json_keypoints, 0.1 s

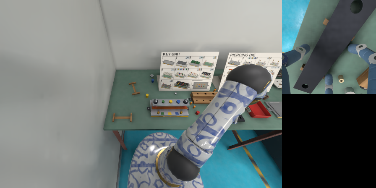R 344 -417 24, -1 1 -100, 100 0 -1, 87, tips 0 -52 147, 45 26 146, -45 26 146. Base. Camera 15 151 688, 61 0 -79, 0 -100 0
{"arm": {"points": [344.8, -418.0, 143.8, 290.5, -417.0, 24.0, 397.9, -417.5, 23.5], "thumb": [0.0, -51.7, 146.7], "index": [44.8, 25.8, 146.4], "middle": [-44.7, 25.8, 146.4]}, "base": [0.0, 0.0, 0.000]}

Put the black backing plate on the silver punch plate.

{"arm": {"points": [344.5, -417.9, 142.5, 291.1, -417.0, 22.7, 396.8, -417.5, 22.2], "thumb": [0.0, -50.2, 146.7], "index": [43.4, 25.3, 146.4], "middle": [-43.2, 24.8, 146.3]}, "base": [0.0, 0.1, 0.000]}
